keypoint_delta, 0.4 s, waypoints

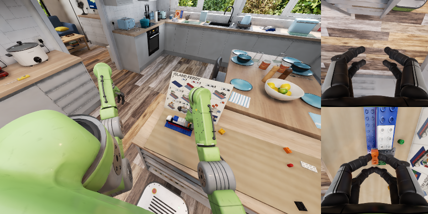R 183 578 363, 3 100 4, 42 -5 91, 9, tips 19 -11 146, 18 14 145, -18 4 145, -18 -6 146. L -294 540 495, 0 100 0, -42 0 -91, 43, tips 18 30 146, 18 -29 146, -18 -30 146, -18 30 147. Base. Camera 686, 0 75 66, 100 0 0

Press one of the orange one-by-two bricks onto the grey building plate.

R499503499504499508497500492t500525485i500464478m500465475r500535475 L500500500498501495502501504t500500500i500500500m500501500r500501500 B500500500
